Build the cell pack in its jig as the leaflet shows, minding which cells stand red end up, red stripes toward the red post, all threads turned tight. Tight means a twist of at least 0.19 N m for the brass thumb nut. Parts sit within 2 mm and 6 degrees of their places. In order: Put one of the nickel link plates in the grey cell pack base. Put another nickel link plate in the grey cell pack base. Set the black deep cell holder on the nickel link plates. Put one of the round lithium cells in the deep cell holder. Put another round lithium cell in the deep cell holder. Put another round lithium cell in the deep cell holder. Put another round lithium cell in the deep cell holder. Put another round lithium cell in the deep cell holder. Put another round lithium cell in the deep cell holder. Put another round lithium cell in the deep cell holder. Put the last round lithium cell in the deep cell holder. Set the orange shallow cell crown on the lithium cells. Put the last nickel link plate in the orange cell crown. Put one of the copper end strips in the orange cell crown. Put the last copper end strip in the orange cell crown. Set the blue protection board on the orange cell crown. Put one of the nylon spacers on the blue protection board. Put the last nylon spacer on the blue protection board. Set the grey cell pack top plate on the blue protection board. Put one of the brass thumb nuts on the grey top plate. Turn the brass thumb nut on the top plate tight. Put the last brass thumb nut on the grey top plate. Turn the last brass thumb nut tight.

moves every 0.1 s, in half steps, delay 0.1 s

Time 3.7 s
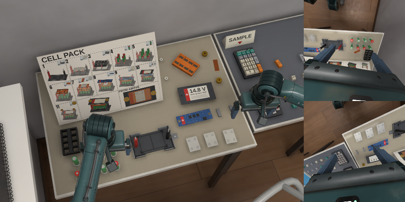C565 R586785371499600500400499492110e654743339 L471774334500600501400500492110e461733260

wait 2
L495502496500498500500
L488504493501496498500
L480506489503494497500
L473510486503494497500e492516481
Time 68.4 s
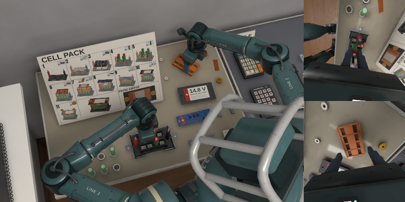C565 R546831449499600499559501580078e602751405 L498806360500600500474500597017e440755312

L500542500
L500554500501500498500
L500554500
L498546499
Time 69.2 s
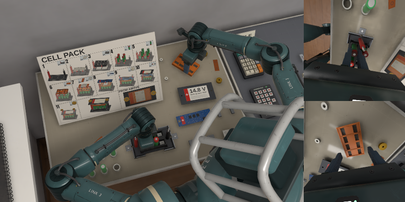C565 R546831449499600500559501580078e602751405 L498824360501600501474499597017e442763309

L500512500
L500504500
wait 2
L500502500500500500510
L500502500500500500505
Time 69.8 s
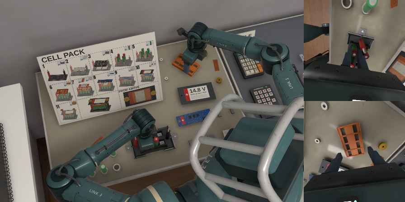C565 R546831449499600500559501580078e602751405 L498825360501600501474500597017e442763309

hold
hold
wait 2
L500486500
L498470499
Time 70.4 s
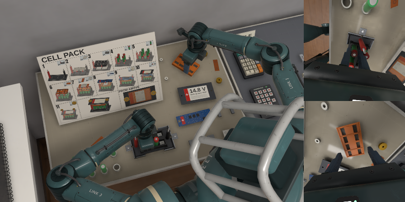C565 R546831449499600499559501580078e602751405 L498825360501600501474500597022e442763309

L496446499500496500500
L486430499500488500508
L464438494500478500500e480460481
L440462488497468500500e471470456
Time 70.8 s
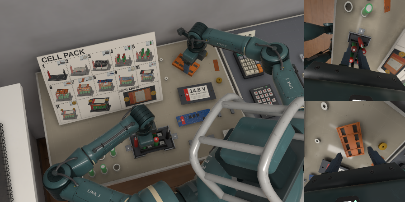C565 R546831449499600499559501580078e602751405 L495813360501600501468499595030e439757307

L426494484497462500500e474486443
L421522483500460500500e479496437
L423534484500462500500
L429536486500464500500
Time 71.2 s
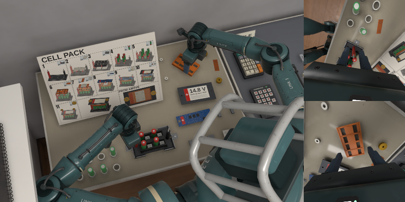C565 R546831449499600499559501580078e602751405 L479813356501600501443500582030e434755294

L446528490499472502500
L467516493499484502500
L484508497500492500500
L496502499
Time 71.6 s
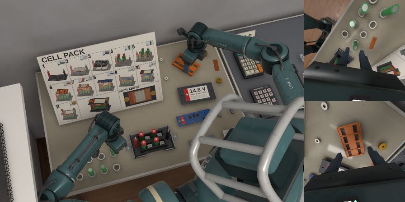C565 R546831449499600499559501580078e602751405 L469818354501600500430501571030e433755289

hold
hold
hold
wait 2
L499508502
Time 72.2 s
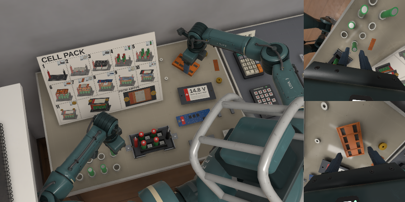C565 R546831449499600500559501580078e602751405 L469818354501600500429501571030e433755289

L499518502
L500530500
L500536500
L500528500
